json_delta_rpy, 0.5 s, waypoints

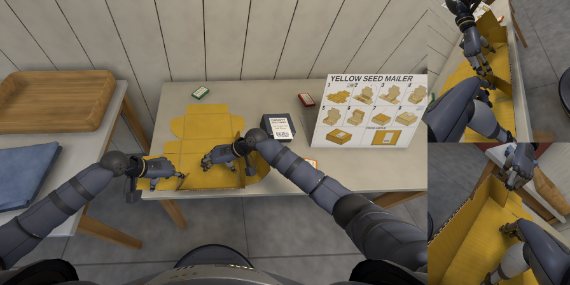R 463 -22 14, 1 3 -100, 5 100 3, 96, tips 16 -13 122, 21 105 124, 4 109 125, -12 107 122, -27 101 104. L 395 167 41, 0 0 -100, -41 91 0, 73, tips 15 12 123, 15 -107 123, 6 -44 75, -10 -40 66, -21 -39 60. Base. Head 0 55. Camera 119 -1 686, 58 0 -82, 0 -100 0

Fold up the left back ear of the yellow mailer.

{"right": {"position": {"x": -2.2, "y": -4.0, "z": -14.8}, "rotation": {"roll": -1.7, "pitch": 1.0, "yaw": 0.3}, "grip": 0.95, "thumb": {"thumb_x": -3.0, "thumb_y": 11.1, "thumb_z": 3.1}, "index": {"index_x": 0.1, "index_y": -0.1, "index_z": 0.1}, "middle": {"middle_x": 1.0, "middle_y": -16.3, "middle_z": 3.0}, "ring": {"ring_x": 0.0, "ring_y": 0.2, "ring_z": 0.0}, "little": {"little_x": -1.3, "little_y": 3.0, "little_z": -2.0}}, "left": {"position": {"x": 21.3, "y": 81.2, "z": 45.3}, "rotation": {"roll": -0.1, "pitch": 0.5, "yaw": -6.8}, "grip": 0.75, "thumb": {"thumb_x": 0.0, "thumb_y": 0.0, "thumb_z": -0.3}, "index": {"index_x": 0.6, "index_y": 0.4, "index_z": 0.8}, "middle": {"middle_x": 0.0, "middle_y": -0.1, "middle_z": 0.0}, "ring": {"ring_x": 0.0, "ring_y": 0.0, "ring_z": -0.2}, "little": {"little_x": 0.2, "little_y": -0.1, "little_z": 0.0}}}
